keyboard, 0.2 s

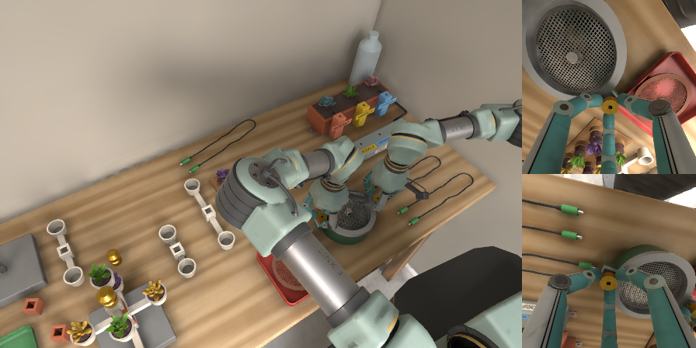R 345 843 555, 0 100 0, -97 0 -23, 25, tips 0 -20 146, 17 10 146, -18 11 147. L 187 841 498, 0 100 0, 25 0 -97, 25, tips 0 23 146, 17 -10 146, -16 -10 147. Base. Camera 918, 3 80 60, 100 -3 0

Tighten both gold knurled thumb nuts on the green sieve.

R> d1 r1 q22 z4 thumb 0 -1 0 L> d1 q22 z3
